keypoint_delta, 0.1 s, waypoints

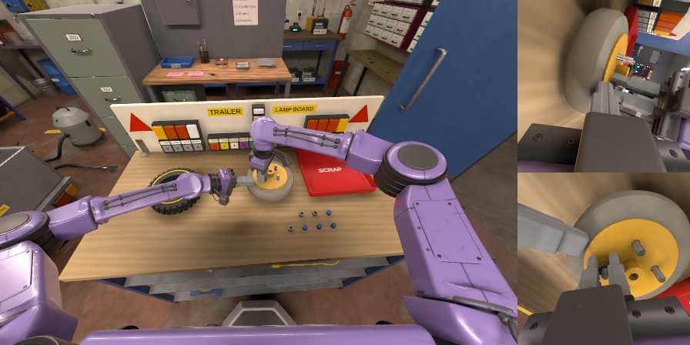R 14 495 421, 0 100 0, 41 0 91, 16. L -33 502 410, 85 36 39, 33 -93 15, 0. Base. Head -1 48. Camera 569, 0 74 67, 100 0 0

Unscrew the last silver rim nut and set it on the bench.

R501501494527500517474500483 L500503502500507497499506496 B500500500 E499498
